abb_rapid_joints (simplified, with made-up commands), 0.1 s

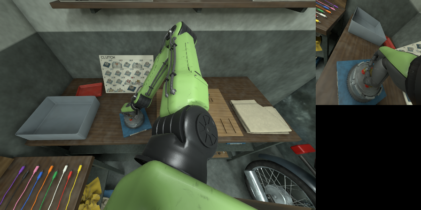R joints -52 109 130 -38 106, 381 -317 94, 0 0 -100, 100 7 0, 9, tips 18 30 107, 18 64 108, 6 43 74, -10 40 66. Torso joints 771. Base. Head -66 52. Camera 80 -69 669, 25 -56 -79, -91 -41 0
MoveAbsJ [-52.4,109.2,130.1,-37.5,105.9], v10, fine, tool0;
g_MoveTo 8.8;
Set_thumb [17.7,29.9,106.5];
Set_index [18.0,63.9,108.1];
Set_middle [6.4,43.4,74.4];
Set_ring [-9.6,40.4,65.9];
Set_torso [770.5];
Set_base [0.0,0.0,0.0];
Set_head [-66.0,52.1];

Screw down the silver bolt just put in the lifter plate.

MoveAbsJ [-52.3,109.6,130.1,-37.5,106.2], v20, fine, tool0;
g_MoveTo 9.1;
Set_thumb [17.6,29.4,107.0];
Set_index [18.2,64.3,108.0];
Set_middle [6.4,43.4,74.6];
Set_ring [-9.6,40.4,66.0];
